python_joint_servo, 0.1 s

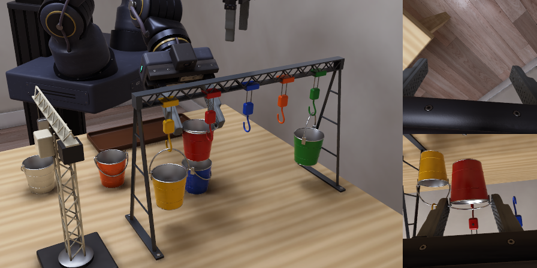R joints -16 35 -63 102 0 -8 18, 521 -565 141, 56 -61 -56, 73 68 0, 56. L joints -42 42 -4 80 -14 71 45, 442 -63 157, 0 0 -100, 0 100 0, 110. Torso joints 444. Camera 724 -1144 426, -29 85 -44, 94 33 2
right.servo_j([-0.277, 0.608, -1.101, 1.777, -0.004, -0.137, 0.319])
right.gripper.move(0.056)
left.servo_j([-0.729, 0.737, -0.069, 1.396, -0.239, 1.240, 0.778])
left.gripper.move(0.110)
torso.move(0.444)

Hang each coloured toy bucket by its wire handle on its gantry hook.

right.servo_j([-0.242, 0.627, -1.072, 1.775, -0.003, -0.162, 0.325])
right.gripper.move(0.054)
